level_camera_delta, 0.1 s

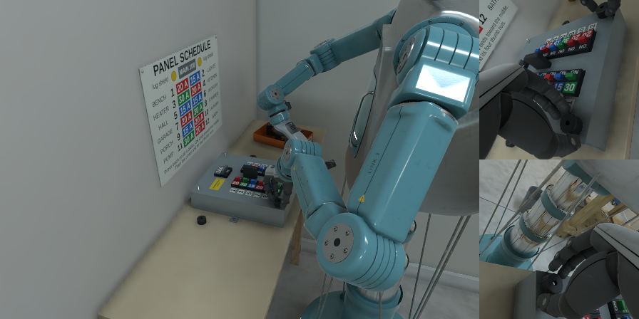R 165 556 912, 0 100 0, 64 0 -77, 32, tips 15 23 124, 24 70 125, 7 70 125. L 89 552 710, 0 100 0, 47 0 -88, 31, tips 15 -24 125, 24 -70 125, 7 -70 125. Base. Camera 631, -2 51 86, 100 3 0

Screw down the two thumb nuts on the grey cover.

R499501499500485500499t500500500i500500500 L502504501500485500499t500500500i500500500m500500500 B500500500
